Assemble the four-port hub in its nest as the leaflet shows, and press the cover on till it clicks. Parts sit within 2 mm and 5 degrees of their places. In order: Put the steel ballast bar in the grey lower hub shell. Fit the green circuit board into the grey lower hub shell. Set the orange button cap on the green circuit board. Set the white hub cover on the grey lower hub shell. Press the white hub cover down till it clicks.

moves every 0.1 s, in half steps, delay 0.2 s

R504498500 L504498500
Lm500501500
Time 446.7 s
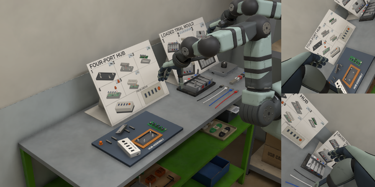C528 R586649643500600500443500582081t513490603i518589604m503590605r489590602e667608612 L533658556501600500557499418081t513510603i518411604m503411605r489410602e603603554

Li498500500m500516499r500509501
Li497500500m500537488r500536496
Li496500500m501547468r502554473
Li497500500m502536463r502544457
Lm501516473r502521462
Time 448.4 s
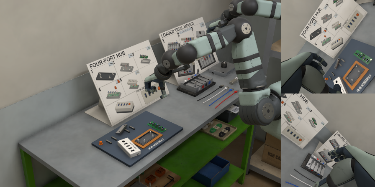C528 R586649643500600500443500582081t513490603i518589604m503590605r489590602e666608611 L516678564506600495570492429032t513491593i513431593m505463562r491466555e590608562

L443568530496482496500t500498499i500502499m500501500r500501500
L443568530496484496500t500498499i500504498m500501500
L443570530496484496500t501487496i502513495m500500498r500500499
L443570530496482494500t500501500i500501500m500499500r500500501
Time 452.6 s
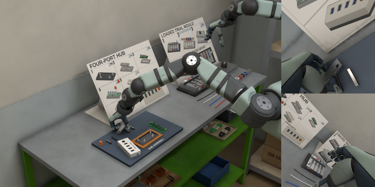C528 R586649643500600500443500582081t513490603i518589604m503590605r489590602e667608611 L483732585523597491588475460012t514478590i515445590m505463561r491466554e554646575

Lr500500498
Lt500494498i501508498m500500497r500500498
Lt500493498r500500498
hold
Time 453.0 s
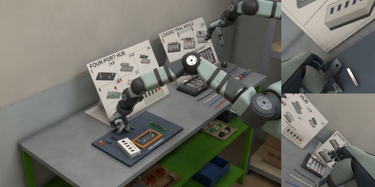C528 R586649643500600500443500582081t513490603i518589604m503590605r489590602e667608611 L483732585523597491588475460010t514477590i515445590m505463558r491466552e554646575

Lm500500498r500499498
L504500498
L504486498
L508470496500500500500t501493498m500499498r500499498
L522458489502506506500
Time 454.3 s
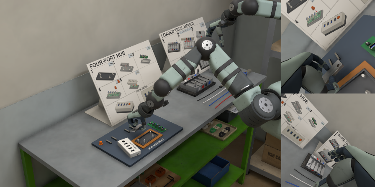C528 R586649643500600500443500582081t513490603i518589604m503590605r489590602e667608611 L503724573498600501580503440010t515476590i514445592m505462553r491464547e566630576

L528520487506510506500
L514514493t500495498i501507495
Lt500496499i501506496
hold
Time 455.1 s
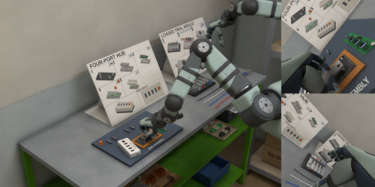C528 R586649643500600500443500582081t513490603i518589604m503590605r489590602e667608612 L511727569491599508574512434010t515477591i515445592m505462553r491464547e561630570

L500508500
L502510500502500500500
L504506500
hold
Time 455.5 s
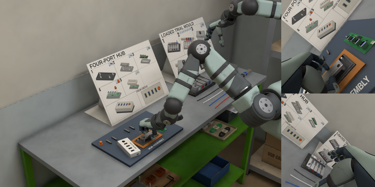C528 R586649643500600500443500582081t513490603i518589604m503590605r489590602e667608612 L510729569490599511573515433010t515477590i515446592m505462553r491464547e558631568

hold
hold
L502498500502500502500
L500500500504500502500
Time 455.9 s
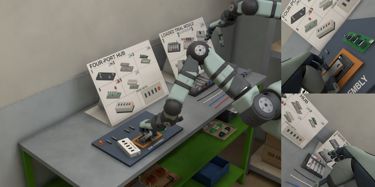C528 R586649643500600500443500582081t513490603i518589604m503590605r489590602e667608612 L510730569490599511573515433010t515477590i515446592m505462553r491464547e558632568

hold
L502502498t500495499i501507497
Lt500498500i500502499
L502502500t500501500i500499500
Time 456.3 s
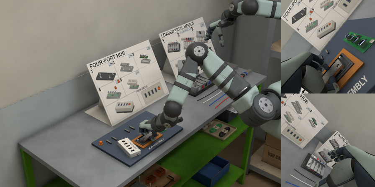C528 R586649643500600500443500582081t513490603i518589604m503590605r489590602e667608612 L510730569490599513573516434010t515477590i515446592m505462553r491464547e556632566

hold
Lt500502501i500499500
L502500498t500502501i500499500
Lt500505501i500497500
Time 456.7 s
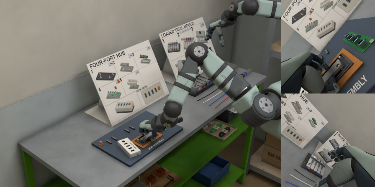C528 R586649643500600500443500582081t513490603i518589604m503590605r489590602e667608612 L510730569490599513573516434011t514477590i515444592m505462553r491464547e556633566

Lt499508501i499494500m500501503r500501502
Lt499508501m500501506r500502505
Lt499507501m500502506r500502505
Lt499505501m500500506r500501505
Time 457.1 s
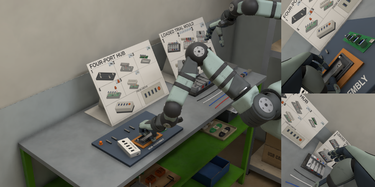C528 R586649643500600500443500582081t513490603i518589604m503590605r489590602e667608612 L510730569490599513573516434016t514480590i515441592m505462553r491464547e556633566

Lt500501501m500500504r500501504
Lt500499501e499488482
Lt500498500r500500502e499480466
L502494500i500503500m500500501e501480470
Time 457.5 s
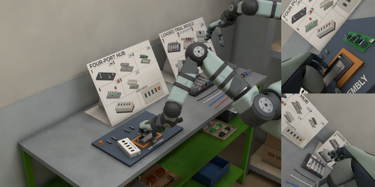C528 R586649643500600500443500582081t513490603i518589604m503590605r489590602e667608612 L510730569490599513573516434022t513485590i514438592m505464561r492466554e556631565

L502480500t501495500e511480486
L506470504498492500500t500498500i500502499
L515466513498472498500t501500500i500501500
L521472521496452496500t500498500i500501500e587474583
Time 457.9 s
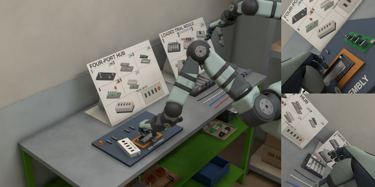C528 R586649643500600500443500582081t513490603i518589604m503590605r489590602e667609611 L510728569490599513574516434018t514482591i514441592m505464562r492466555e559626562

L525484527496438494500t500499499i500502499e603480586
L525492529496432494500t500499500i500501500e609486574
L525494529496426494500i500501500e598494556
L525494529498422492500t500496499i500504499m500500499r500500499e575496535
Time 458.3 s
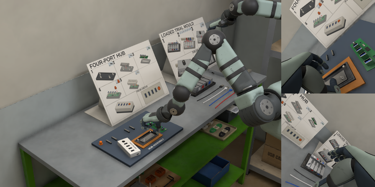C528 R586649643500600500443500582081t513490603i518589604m503590605r489590602e667608612 L514724574490599507591512460016t514481590i514442591m505464562r492466555e575622575

L525494531500420494500t500499500i500499500m500499500r500501500e542494512
L527496533500422494500t500499500i500499500m500500501r500501500e508494498
L527496533502422492500m500500501r500500501e494504502
L527498531502426492500e492514512
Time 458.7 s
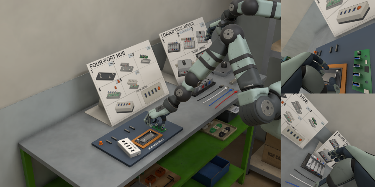C528 R586649643500600500443500582081t513490603i518589604m503590605r489590602e667608611 L519723580494600500599506514013t514479590i514444591m505463562r492466555e591620582

L523500525502440494500e493518516
L519498519502456496500
L510498510502476498500
hold
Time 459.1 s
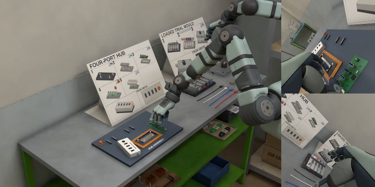C528 R586649643500600500443500582081t513490603i518589604m503590605r489590602e667608611 L524723587499600500578501563014t514479590i514442591m505463563r492466556e590622583

hold
hold
L490512510
L481528521500502500500
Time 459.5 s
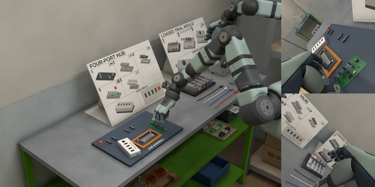C528 R586649643500600500443500582081t513490603i518589604m503590605r489590602e667608611 L525723588500600500571500571014t514479590i514442591m505463563r492466556e589623584

L483536519
L488536512
L496526506
L502516502
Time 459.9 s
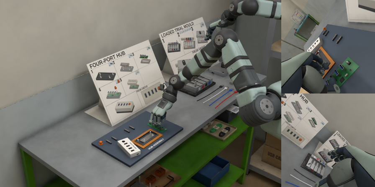C528 R586649643500600500443500582081t513490603i518589604m503590605r489590602e667608611 L522729592500600500571500570014t514479590i514442591m505463563r492466556e584629588

hold
L502500500
Lt500499500i500501500
Lt500495500i500505500
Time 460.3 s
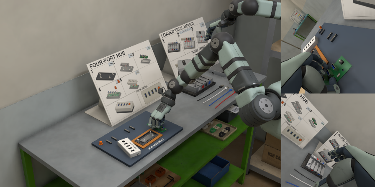C528 R586649643500600500443500582081t513490603i518589604m503590605r489590602e667608611 L521732592500600500571500570014t514479590i514442591m505463563r492466556e583631589

hold
Li501505500
Li501505500
Lt501499500i501505500
Lt500498500i500503500
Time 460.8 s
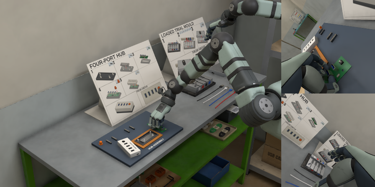C528 R586649643500600500443500582081t513490603i518589604m503590605r489590602e667608611 L521732592500600500571500570007t514475590i515447591m505463563r492466556e583631589

Lt500501500i499500500
Lt500499499i500502499m500500499r500500499
Lt501496497i501505497m500500497r500500497
Lt501493497i502508496
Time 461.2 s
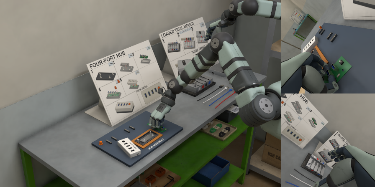C528 R586649643500600500443500582081t513490603i518589604m503590605r489590602e667608611 L521732592500600500571500570006t514475590i515450592m505463563r491466556e583631589

Lm500500497
Lt501493498i501507497m500500497r500500498
Lr500500498
Lt501492497i501508497m500500497r500500498
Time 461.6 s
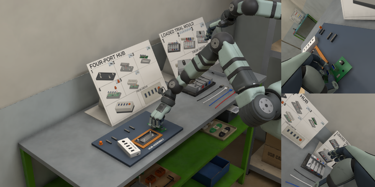C528 R586649643500600500443500582081t513490603i518589604m503590605r489590602e667608611 L521732592500600500571500570004t515474590i516451591m505463559r492466553e583631589

L502496498r500500498
L502484498
L502470498500504500500i501508496m500500498r500500498
L498460490500516500500
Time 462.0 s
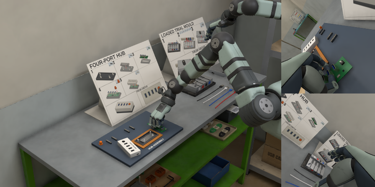C528 R586649643500600500443500582081t513490603i518589604m503590605r489590602e667608611 L521731592500600500571500570004t515474590i516452592m505463556r492466550e584630588

L493458480500532500500
L487468470500554500500m500499498r500499498
L483482463498572500500
L481492461498578502500
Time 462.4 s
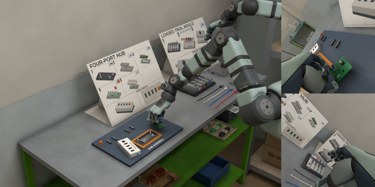C528 R586649643500600500443500582081t513490603i518589604m503590605r489590602e667608611 L520724590500600500583499556004t515474590i516452592m505463554r492466549e586624585

L479496461500576502500
L478498459500578502500r500499499
L480500459500578502500
L480502459500578502500
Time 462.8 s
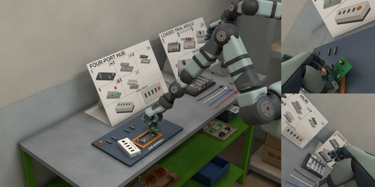C528 R586649643500600500443500582081t513490603i518589604m503590605r489590602e667608611 L514723580499600500600501494004t515474590i516452592m505462553r492465547e579616569

L481504461500576502500
L485510469500562502500
L491516478500544502500
L498510490500524500500
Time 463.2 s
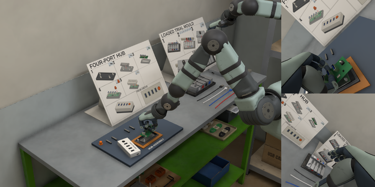C528 R586649643500600500443500582081t513490603i518589604m503590605r489590602e667608612 L510724572498600501583502444004t515474590i516452592m505462553r491464547e565616546

L502502498
hold
hold
L500500502502500504500
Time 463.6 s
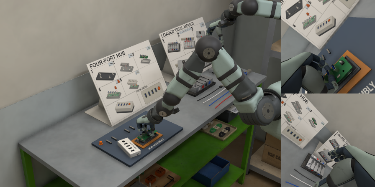C528 R586649643500600500443500582081t513490603i518589604m503590605r489590602e667608612 L509726571499600502576502435004t515474590i516452592m505462553r491464547e561618542

L500502504504500508500
L500504502
L502506500
hold
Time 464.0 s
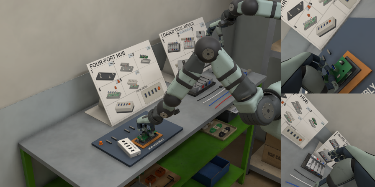C528 R586649643500600500443500582081t513490603i518589604m503590605r489590602e667608612 L509727571495600503576506436004t515474590i516452592m505462553r491464547e561618542

hold
hold
L502502500
L502506500
hold
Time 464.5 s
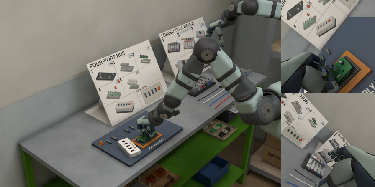C528 R586649643500600500443500582081t513490603i518589604m503590605r489590602e667608612 L509727571495600503576506436004t515474590i516452592m505462553r491464547e560619542

L502500500502500502500
hold
hold
L504500500t501494498i501506497
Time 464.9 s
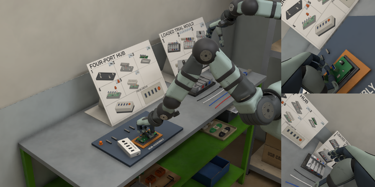C528 R586649643500600500443500582081t513490603i518589604m503590605r489590602e667608612 L508729571495600504576506436004t515474590i516452592m505462553r491464547e559620542

L504504500t500498499i500502499
Lt500501500i500499500
hold
Lt500501500i500499500
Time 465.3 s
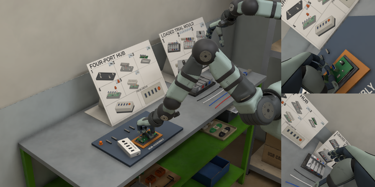C528 R586649643500600500443500582081t513490603i518589604m503590605r489590602e667608612 L509729571495600504576507436005t515474590i516451592m505462553r491464547e558620542

Lt500502500i500499500
Lt500504500i500497500
Lt500505500i499493499m500501503r500501503
Lt500503500m500500505r500502505
Lm500500505r500502506
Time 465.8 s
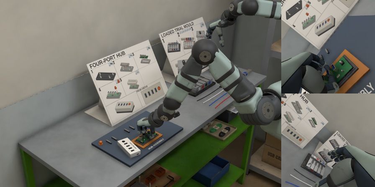C528 R586649643500600500443500582081t513490603i518589604m503590605r489590602e667608612 L509729571495600504576507436010t515477590i516448592m505462553r491464547e558620542

L500490498t499501500i499498500m500500505r500501505
L498472498m500500504r500500504
L486464495m500501504
L460472488498500498500t500499500
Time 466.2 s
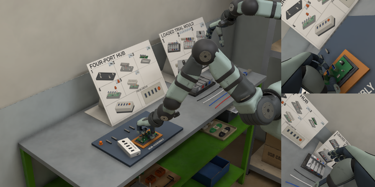C528 R586649643500600500443500582081t513490603i518589604m503590605r489590602e667608612 L508728571495600504576507436014t514480590i515443591m505463559r492467553e560619541

L433486482r500500501
L415494477498502496500
L405498474
L401498472498502498500
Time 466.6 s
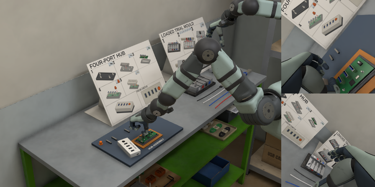C528 R586649643500600500443500582081t513490603i518589604m503590605r489590602e667608612 L500723569496600503576505436014t514479590i514442591m505464562r492466555e559620540

L401496474498502498500
L399496474498502498500
L409496475498500498500
L425496479498500498500
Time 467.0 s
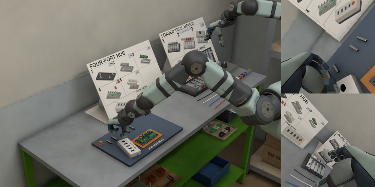C528 R586649643500600500443500582081t513490603i518589604m503590605r489590602e667608612 L477724563499600502575502434013t514479590i514442591m505464562r492466555e549631536

L449496486
L480496493
hold
hold
